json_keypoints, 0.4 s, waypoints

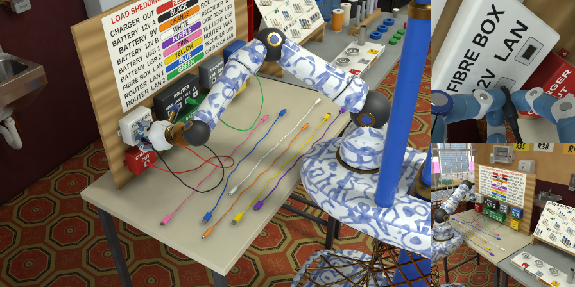R 625 368 185, 92 0 -40, -40 -5 -91, 4, tips 0 -6 139, 5 13 144, -9 -3 143. Base. Camera -273 1089 975, 52 -61 -60, -80 -60 -8
{"arm": {"points": [514.7, 368.0, 233.2, 629.5, 368.6, 196.1, 619.8, 367.4, 174.0], "thumb": [0.0, -6.3, 139.5], "index": [5.2, 13.2, 144.3], "middle": [-9.3, -3.1, 143.1]}, "base": [0.0, 0.0, 0.000]}

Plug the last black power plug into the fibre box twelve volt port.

{"arm": {"points": [522.2, 368.0, 231.7, 636.2, 368.6, 192.9, 628.0, 367.6, 174.1], "thumb": [0.0, -8.7, 137.8], "index": [3.8, 12.0, 143.2], "middle": [-11.2, -0.6, 143.6]}}
